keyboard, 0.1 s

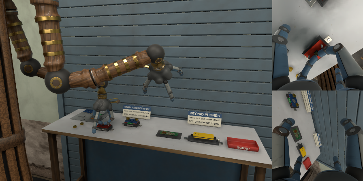R 146 221 1122, 23 59 77, 90 -43 6, 195, tips 0 -110 179, 109 0 179, 0 109 179, -109 0 179. L -219 538 1299, 0 100 0, 95 0 -31, 8, tips 0 14 163, 121 0 174, 0 -14 163, -122 0 174. Base. Camera 571, 0 23 97, 100 0 0

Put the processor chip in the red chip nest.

L> f4 x8
